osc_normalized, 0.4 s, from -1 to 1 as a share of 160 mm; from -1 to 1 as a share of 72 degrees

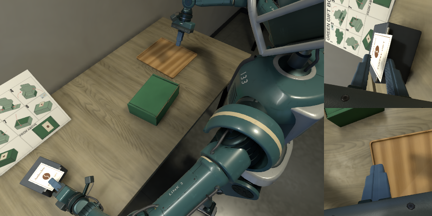R 546 -266 189, 0 37 -93, 100 0 0, 0. L 531 593 85, 98 6 -20, -20 -5 -98, 25. Base. Camera 68 506 863, 36 -46 -81, -80 -59 -2

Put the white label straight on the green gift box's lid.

[0.000, 0.000, 0.000, 0.000, 0.000, 0.000, 1.00, 0.027, 0.009, -0.005, 0.000, 0.000, 0.000, 0.54, 0.000, 0.000, 0.000]
